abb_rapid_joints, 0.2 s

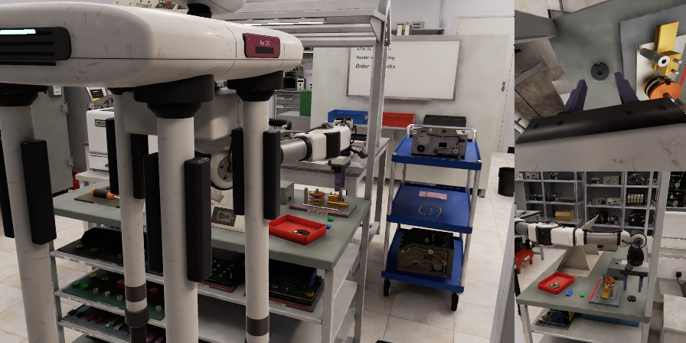R joints 33 91 -92 43 93 -90 101, 922 -141 57, 0 0 -100, -100 2 0, 51. Torso joints 655. Base. Camera -631 -476 514, 89 38 -25, 40 -92 1
MoveAbsJ [32.9,91.4,-92.3,42.6,92.6,-89.6,101.0], vmax, fine, tool0;
g_MoveTo 51.1;
Set_torso [655.4];
Set_base [0.0,0.0,0.0];

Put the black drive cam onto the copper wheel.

MoveAbsJ [33.1,91.0,-92.4,43.0,92.1,-88.9,101.3], vmax, fine, tool0;
Set_base [0.0,0.2,0.0];
